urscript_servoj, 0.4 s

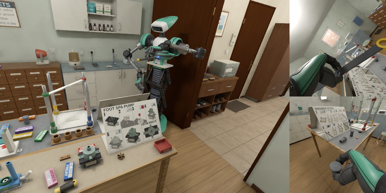R joints 39 44 -100 111 -16 -37 122, 295 20 98, -7 57 -82, 99 12 0, 20, tips 15 28 124, 24 63 125, 6 63 125, -10 43 56, -22 42 51. L joints 72 82 -62 127 50 -42 30, 512 248 519, 57 3 -82, -75 44 -50, 16, tips 15 -30 124, 24 -61 125, 7 -61 125, -10 -43 56, -22 -42 51. Torso joints 417. Base. Camera 1482 1054 772, -69 -57 -44, -67 74 8
servoj([0.6847, 0.7667, -1.7375, 1.9398, -0.2854, -0.6444, 2.1347]) # right
rq_move(202) # right
set_thumb([0.015, 0.028, 0.124]) # right
set_index([0.024, 0.063, 0.125]) # right
set_middle([0.006, 0.063, 0.125]) # right
set_ring([-0.010, 0.043, 0.056]) # right
set_little([-0.022, 0.042, 0.051]) # right
servoj([1.2598, 1.4327, -1.0816, 2.2153, 0.8795, -0.7373, 0.5226]) # left
rq_move(212) # left
set_thumb([0.015, -0.030, 0.124]) # left
set_index([0.024, -0.061, 0.125]) # left
set_middle([0.007, -0.061, 0.125]) # left
set_ring([-0.010, -0.043, 0.056]) # left
set_little([-0.022, -0.042, 0.051]) # left
set_torso([0.417])
set_base([0.000, 0.000, 0.0000])

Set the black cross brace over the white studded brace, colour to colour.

servoj([0.6857, 0.7667, -1.7374, 1.9384, -0.2837, -0.6425, 2.1346]) # right
rq_move(242) # right
set_thumb([0.017, 0.046, 0.118]) # right
set_index([0.022, 0.053, 0.123]) # right
set_middle([0.005, 0.054, 0.121]) # right
set_little([-0.022, 0.042, 0.050]) # right
servoj([1.2602, 1.4295, -1.0817, 2.2127, 0.8794, -0.7394, 0.5214]) # left
rq_move(252) # left
set_thumb([0.017, -0.059, 0.113]) # left
set_index([0.022, -0.047, 0.120]) # left
set_middle([0.005, -0.048, 0.118]) # left
set_ring([-0.011, -0.043, 0.056]) # left
set_base([0.010, -0.098, 0.2082])
